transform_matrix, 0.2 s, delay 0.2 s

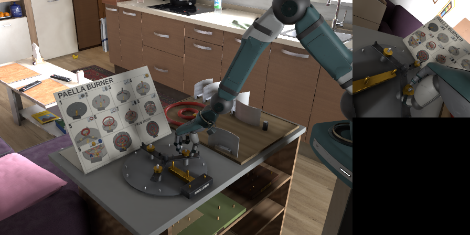R 495 -273 63, 0 0 -100, 83 -56 0, 14, tips 16 26 124, 15 67 125, 7 45 63. Base. Camera 778 742 751, -21 -86 -46, -97 23 1
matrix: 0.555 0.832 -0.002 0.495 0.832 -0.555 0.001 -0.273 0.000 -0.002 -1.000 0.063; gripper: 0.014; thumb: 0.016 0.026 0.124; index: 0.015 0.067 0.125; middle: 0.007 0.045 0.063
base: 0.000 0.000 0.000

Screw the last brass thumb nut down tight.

matrix: 0.557 0.830 -0.004 0.495 0.830 -0.557 -0.002 -0.272 -0.004 -0.002 -1.000 0.063; gripper: 0.013; thumb: -0.001 0.028 0.124; index: 0.031 0.065 0.125; middle: 0.007 0.044 0.067
